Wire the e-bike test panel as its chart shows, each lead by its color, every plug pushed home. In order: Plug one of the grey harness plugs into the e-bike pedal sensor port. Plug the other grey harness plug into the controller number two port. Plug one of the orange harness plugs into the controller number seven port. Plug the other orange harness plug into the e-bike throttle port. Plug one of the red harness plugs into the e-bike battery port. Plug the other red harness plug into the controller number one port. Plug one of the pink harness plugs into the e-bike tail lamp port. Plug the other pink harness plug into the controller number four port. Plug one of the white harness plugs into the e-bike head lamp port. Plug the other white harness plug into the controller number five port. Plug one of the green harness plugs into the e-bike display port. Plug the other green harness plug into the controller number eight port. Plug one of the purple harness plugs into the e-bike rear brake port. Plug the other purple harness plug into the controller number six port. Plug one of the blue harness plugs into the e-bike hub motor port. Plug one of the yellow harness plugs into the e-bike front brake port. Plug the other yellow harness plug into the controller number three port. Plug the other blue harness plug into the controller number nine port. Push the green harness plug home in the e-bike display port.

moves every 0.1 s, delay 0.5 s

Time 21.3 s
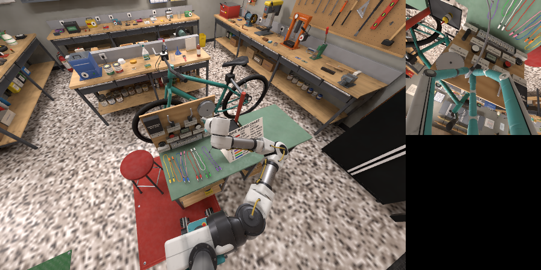C553 R500670395480574564405500469005t500482698i504502700m496501699e591664347

R452554492494497498500
R450556492495496498500
R449556492495496498500
R448557492495496498500
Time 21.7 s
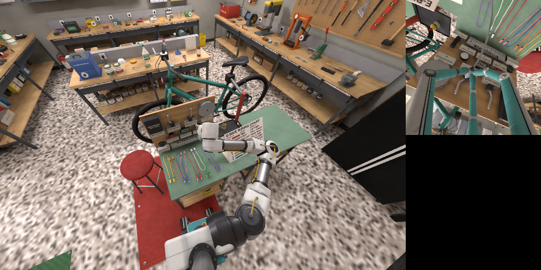C553 R490685391481580557405500469005t500482698i504502700m496501699e582670351

R448556492494496498500
R447556492494496499500
R445555492496497501500
R443555491498497503500
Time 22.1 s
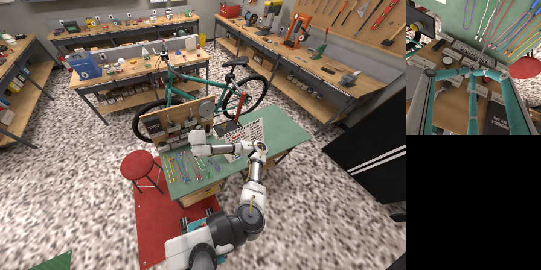C553 R474704388482584551406501465005t500482698i504502700m496501699e570678355

R441555491500498504500t500513496i480489490m520490490
R440555491501498505500t500515496i477487489m523488489
R439556492501499505500t500516495i475486487m525487487
R440557494501499505500e465527489
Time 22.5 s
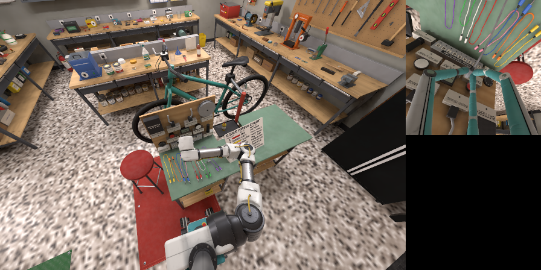C553 R457723384481588545408500461005t500482698i504502700m496501699e556687356

R445559502501499506500e470525488
R452561511501498506500
R461563521501498506500
R470562528501499505500
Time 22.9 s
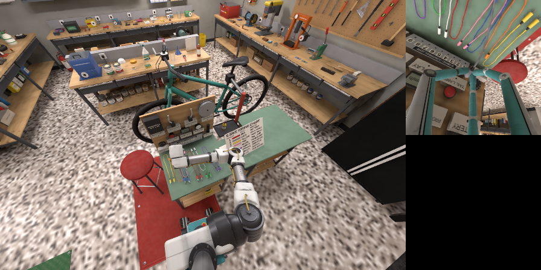C553 R434744381476586544409495459004t500482698i503502700m496501699e542697354

R477555532501499505500
R482544533501499504500
R484531533
R485521532
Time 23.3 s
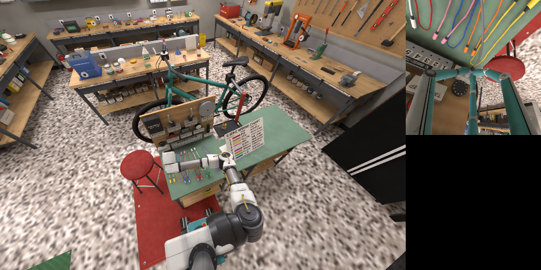C553 R419763385470585544410490458004t500482698i503502700m496501699e531705349

R486513529
R488509525
R492505517t500510497i482490491m518491492
hold
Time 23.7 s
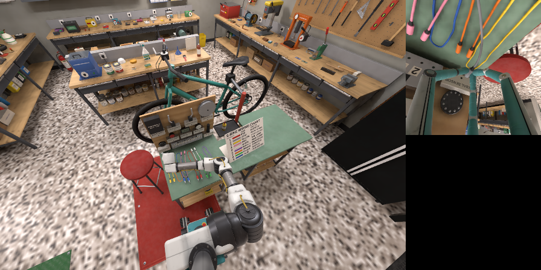C553 R413776394466583544411487457004t500482698i503502700m496501699e524710345

hold
hold
hold
hold
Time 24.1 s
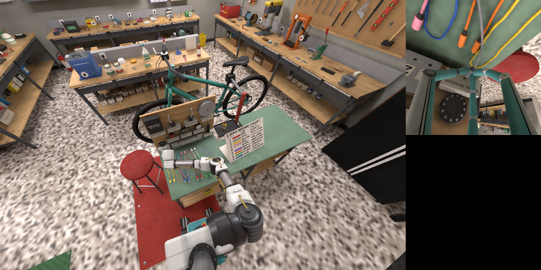C553 R410779402466583544411486457004t500482698i504502700m496501699e518709345

hold
R496503504496500498500
R494504507492499496500
R492503509491499496500
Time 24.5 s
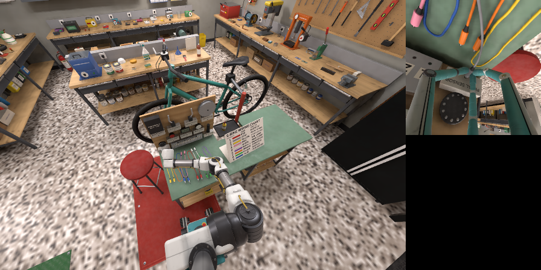C553 R409779402466583545411486457005t500482698i504502700m496501699e518708345

R492503508492499497500
R494503507495499498500
R495502507
R496502508
R495502509
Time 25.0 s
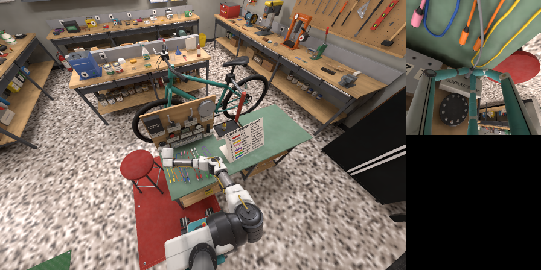C553 R409780403468586540411486457005t500482698i504502700m496501699e514706345

R495502509t500512497i479489490m520490491
R495502510
R495503508t500504499i485495494m513496494
Rt500504499i483495493m516495493
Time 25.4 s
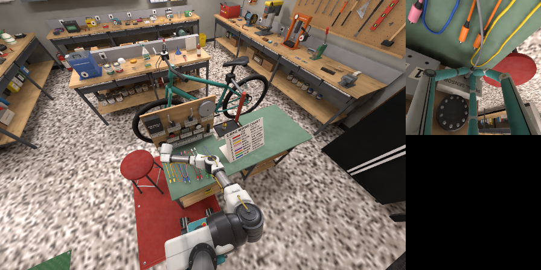C553 R408780405469588535411486457004t500482698i504501700m497500699e510704345

R497504502t500505499i481494492m517494493
R498504501t500506498i480494491m519494492
Rt500507498i479493491m520493491
R498504501t500508498i477492490m521492490
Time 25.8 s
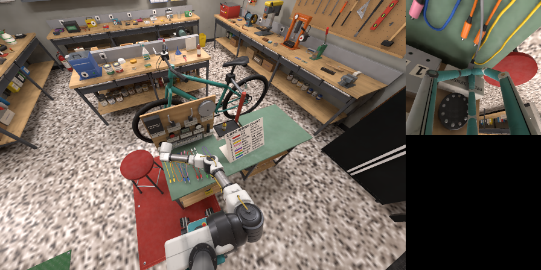C553 R407780407469588535411486457001t500489696i504497699m497497699e509703345

Rt500505499i480494492m518494492
Rt500501500i487497495m512497495
Rt500498503i498504500m501504501
hold
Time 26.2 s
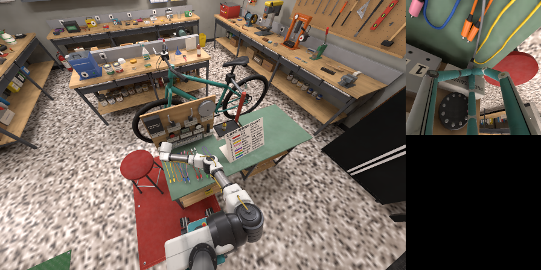C553 R407780407469588535411486457001t500489696i504497699m497497699e509703345

Rt500500502
Rt500503500
Rt500504500m503500499
Rt500504500
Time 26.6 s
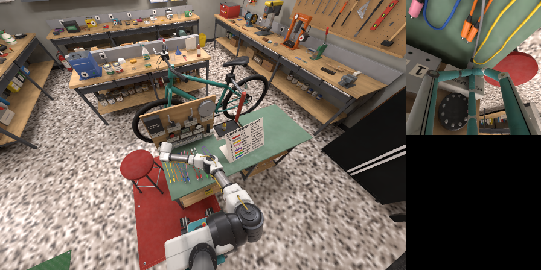C553 R407780407469588535411486457001t500489697i504498699m496498699e509703345

Rt500504500
Rt500504500
Rt500504500
Rt500502499i495497498m506497498
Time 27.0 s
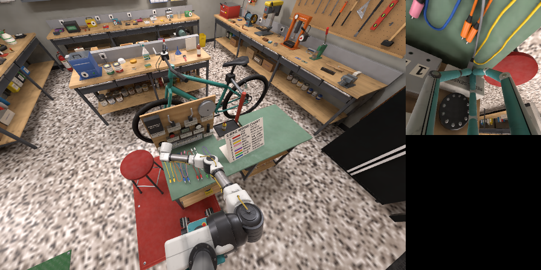C553 R407780407469588535411486457001t500490699i505501700m495501701e509703345

Rt500504498i492495496m508495496
hold
hold
Ri492496497
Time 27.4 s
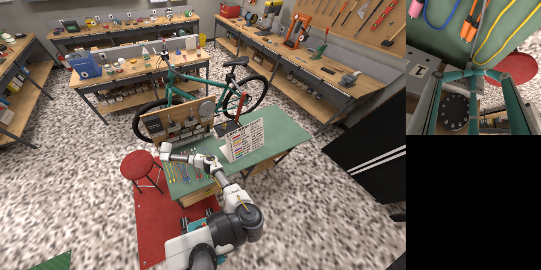C553 R407780406469588535411486457000t500494700i505503700m495503701e509703345

hold
hold
hold
hold
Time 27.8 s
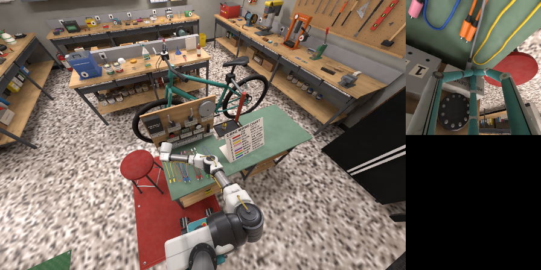C553 R407780406469588535411486457000t500494699i505502700m496502700e509703345

R497503502i493496497
hold
Rm507496497
hold
R498502502
Rt500494500i501501499m498501499
Rt500491499
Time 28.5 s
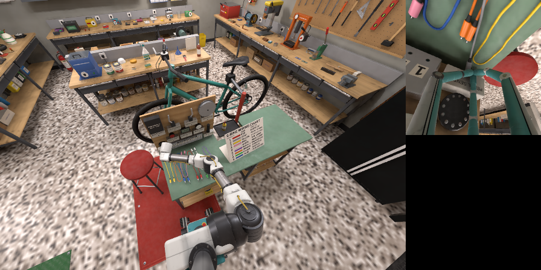C553 R407780406469588535411486457000t500494699i505502700m496502700e509703345

Rt500491500i501501500
Rt500490500m501500500
Rt500489500i499500500
Rt500488501i499500500
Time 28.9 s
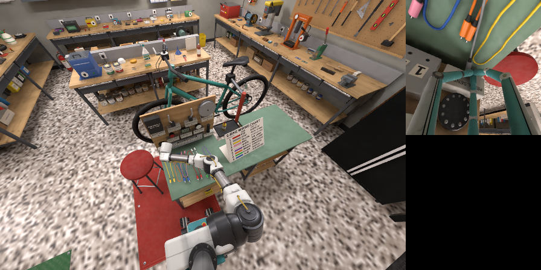C553 R407780406469588535411486457000t500494699i505502700m495502700e509703345

Rt500489501
Rt500495501
hold
Rt500501500
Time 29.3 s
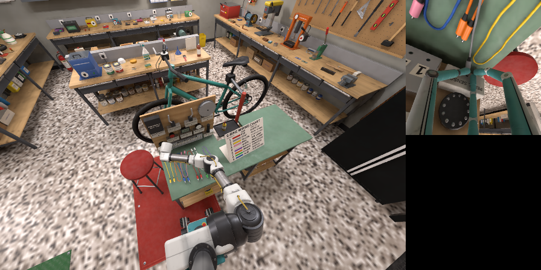C553 R407779407469588535411486457009t500481698i506504700m494503699e509703345

Rt500501500
hold
hold
hold
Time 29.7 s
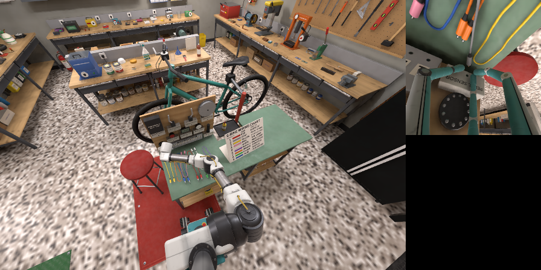C553 R407780406469588535411486457016t500470699i506504700m494503699e509703345

hold
R497504502
hold
hold
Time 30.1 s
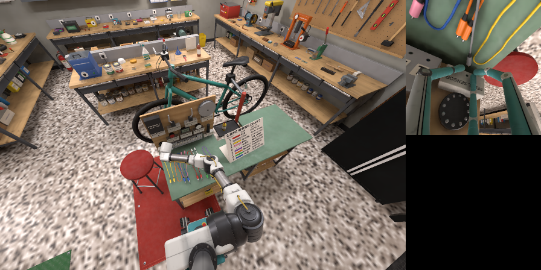C553 R407780406469588535411486457016t500471699i506504700m494503699e509703345

hold
hold
hold
hold
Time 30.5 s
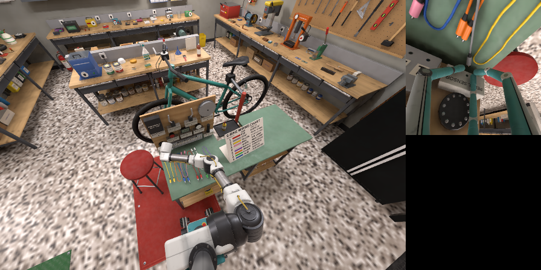C553 R407780406469588535411486457016t500471699i506504700m494503699e509703345

hold
hold
hold
Rm501501500
hold
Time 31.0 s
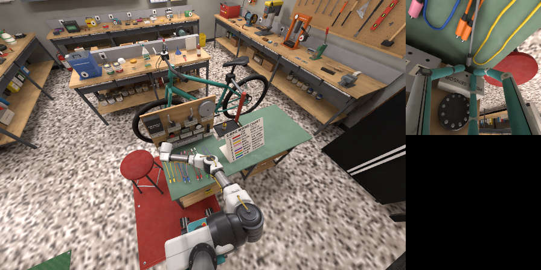C553 R407780406469588535411486457015t500471699i506504700m494503699e509703345

hold
hold
Rm500499500
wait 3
R501507501501494499500
R504510500503488499500
R507514498504483498500
R507515498504482498500
R505517499502487499500
R501517500
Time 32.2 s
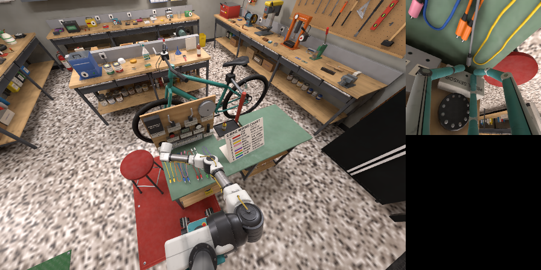C553 R407780406469588535411486457016t500471699i506504700m494503700e510703345

R500514502500498500500
R499509503
R502505504500503499500
R505504506500506499500
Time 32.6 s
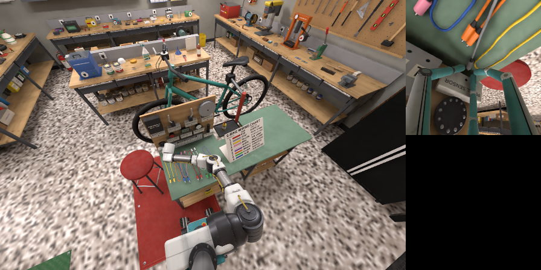C553 R410783405464587533420490441016t500471699i506504700m494503700e515705346

R507504508500508500500
R506504508500508500500
R503506506
R499507504i499499500
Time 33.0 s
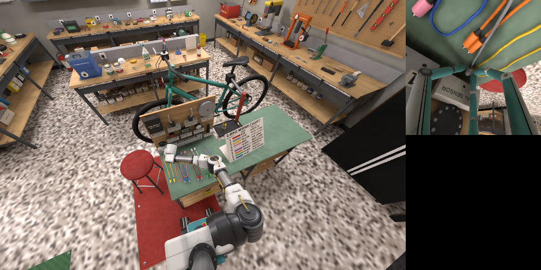C553 R410787405463587532422490438016t500471699i506504700m494503700e516706346

R497507502
hold
hold
Rt500501501
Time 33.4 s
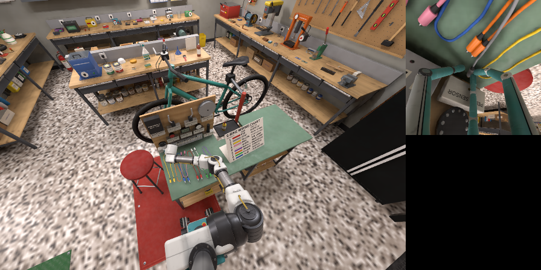C553 R413787407466587536417490445016t500471699i506504700m494503700e517707345

R497505502499500500500
hold
R497505502t500501500
Rt500501499
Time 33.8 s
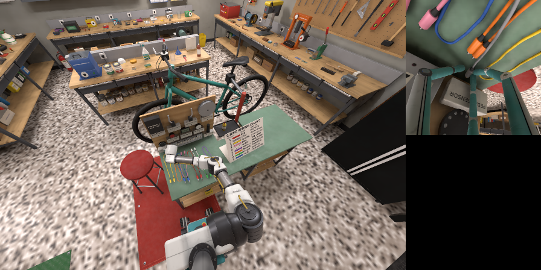C553 R414788408467587536416490446015t500471699i506503700m494503700e516707345

hold
Rt500500499
hold
Rt500499500
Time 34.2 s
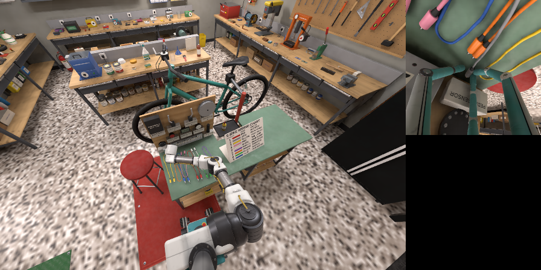C553 R413787408467587536416490446015t500471700i506503700m494503700e515707345

hold
Rt500498502
hold
Rt500498502
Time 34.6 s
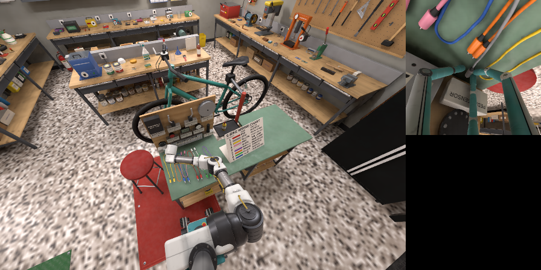C553 R413788408467587536416490446015t500472699i506503700m494503700e516707345

hold
hold
Rt500498500
Rt500498499
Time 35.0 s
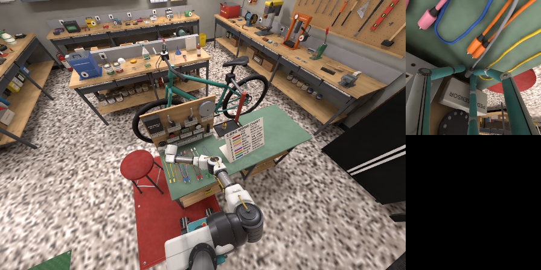C553 R413788408466587536416490446015t500471700i506503700m494503700e516707345

Rt500501499i499499500m501500500
Rt500505500i496498500m504498500
hold
R498505502t500504500
R498506502t500505500
R498507502t500505500
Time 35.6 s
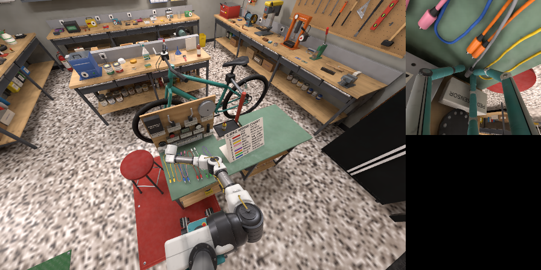C553 R413788408467587536416490446015t500471699i506503700m494503700e516707345

R497508502t500505500i498499499
R497508502t500504499i492495497m509496497
Rt500510497i483490492m518491492
R497508502t500517494i475485487m526486487
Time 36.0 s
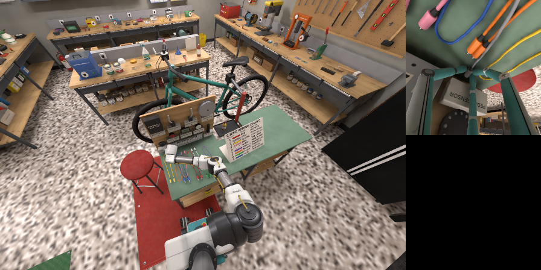C553 R414788408466587536416490446009t500477699i504502701m494502701e516707345

Rt500518494i474485486m527486486
Ri474485486
hold
hold
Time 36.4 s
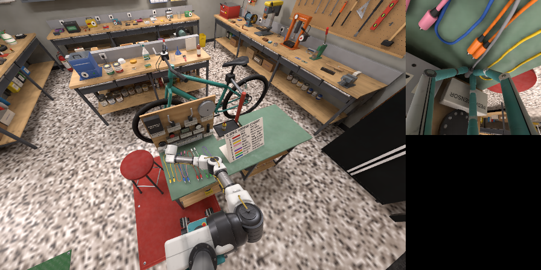C553 R413788408466587536416490446006t500480699i503501700m495501700e515707345

hold
R498505502
R498504502
R497503502
